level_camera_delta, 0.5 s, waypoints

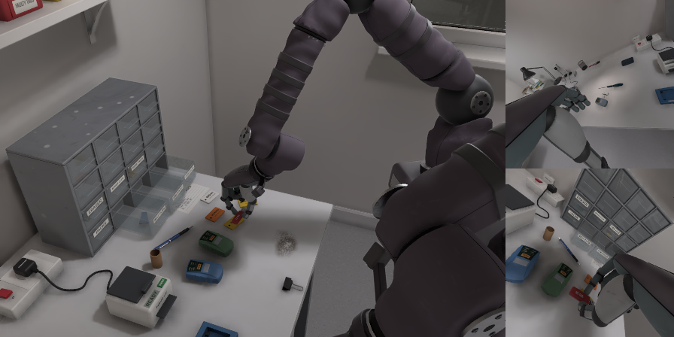R -30 764 831, 2 100 4, -90 0 44, 4, tips 15 27 139, 15 56 140, 7 36 68, -9 35 59, -22 34 53. L 60 513 221, 0 100 0, 98 0 19, 114, tips 15 24 137, 21 -109 141, 4 -109 141, -13 -110 136, -28 -111 118. Camera 1605, 0 60 80, 100 0 0

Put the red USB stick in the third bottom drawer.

R377479574506521497496t501506499i501494498m500500500r500500500l500500500 L500500500
